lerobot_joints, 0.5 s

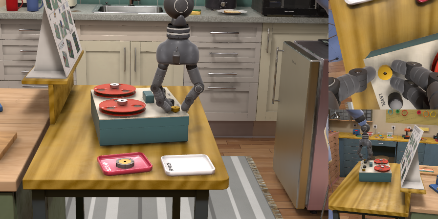R joints 140 8 -127 121 -42 30 -164, 580 58 104, 0 0 -100, 100 6 -1, 23, tips 0 -23 176, 15 22 178, -15 23 178. Torso joints 547. Base. Camera 355 1443 512, 18 -94 -29, -98 -19 2
{"j1.pos": 140.2, "j2.pos": 8.2, "j3.pos": -126.9, "j4.pos": 121.1, "j5.pos": -42.0, "j6.pos": 30.0, "j7.pos": -164.4, "grip.pos": 15, "thumb_x.pos": 0.0, "thumb_y.pos": -23.4, "thumb_z.pos": 176.3, "index_x.pos": 15.2, "index_y.pos": 22.3, "index_z.pos": 178.0, "middle_x.pos": -15.2, "middle_y.pos": 22.6, "middle_z.pos": 178.3, "t1.pos": 546.7, "forward.pos": 0.0, "left.pos": 0.0, "turn_left.pos": 0.0}

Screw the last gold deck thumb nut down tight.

{"j1.pos": 139.4, "j2.pos": 8.7, "j3.pos": -126.0, "j4.pos": 120.9, "j5.pos": -43.3, "j6.pos": 29.9, "j7.pos": -151.6, "grip.pos": 8, "thumb_x.pos": 0.0, "thumb_y.pos": -21.2, "thumb_z.pos": 176.4, "index_x.pos": 15.2, "index_y.pos": 17.7, "index_z.pos": 178.3, "middle_x.pos": -15.2, "middle_y.pos": 12.3, "middle_z.pos": 178.3, "t1.pos": 546.5, "forward.pos": 0.0, "left.pos": 0.1, "turn_left.pos": 0.0}
